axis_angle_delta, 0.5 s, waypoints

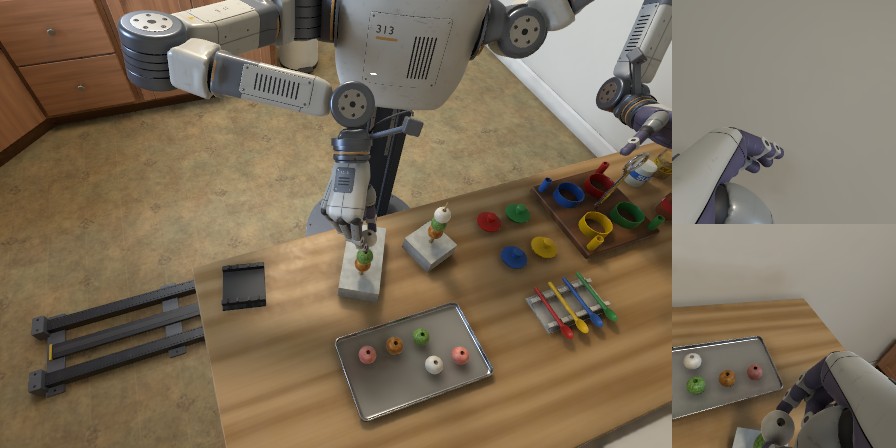R 514 -46 165, 10 35 -93, 95 -30 -1, 13, tips 15 27 125, 15 67 126, 7 44 67, -10 41 59, -21 41 54. L 371 443 295, 87 -48 -6, -46 -78 -42, 96, tips 15 12 123, 21 -106 124, 4 -106 125, -13 -107 122, -28 -104 102. Base. Camera 921 -95 755, -59 -1 -81, -9 99 5

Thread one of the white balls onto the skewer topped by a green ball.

right position: 0.0 0.0 -2.8; rotation: 0.76 -0.64 -0.11 0.1; gripper: 0.0; thumb: 0.0 0.7 -0.1; index: 0.1 -0.7 -0.1; middle: 0.0 0.0 0.0; ring: 0.0 0.0 0.1; little: 0.0 0.0 0.0
left position: 0.0 0.0 0.0
base: 0.0 0.0 0.0
